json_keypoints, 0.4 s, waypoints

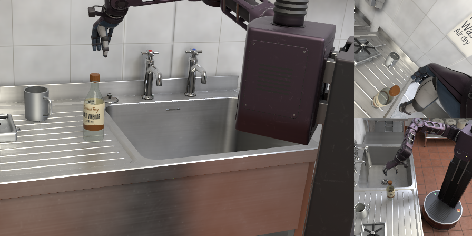R 634 -281 1184, 0 0 -100, 78 -63 0, 60, tips 13 3 104, 17 75 106, 3 76 105, -11 76 102, -23 77 91. Camera -148 1096 1584, 33 -87 -35, -92 -38 8
{"arm": {"points": [633.4, -280.6, 1303.8, 602.7, -255.6, 1183.6, 665.1, -306.1, 1184.0], "thumb": [12.7, 2.6, 104.5], "index": [17.4, 75.4, 105.6], "middle": [3.2, 75.5, 105.5], "ring": [-10.5, 76.2, 102.3], "little": [-23.2, 76.7, 91.1]}}

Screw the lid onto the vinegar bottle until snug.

{"arm": {"points": [610.1, -276.1, 1333.4, 574.8, -257.7, 1213.2, 645.9, -295.3, 1213.5], "thumb": [12.4, 2.8, 104.4], "index": [17.4, 75.5, 105.6], "middle": [3.2, 75.1, 105.2], "ring": [-10.5, 76.5, 101.9], "little": [-23.4, 77.2, 91.0]}}
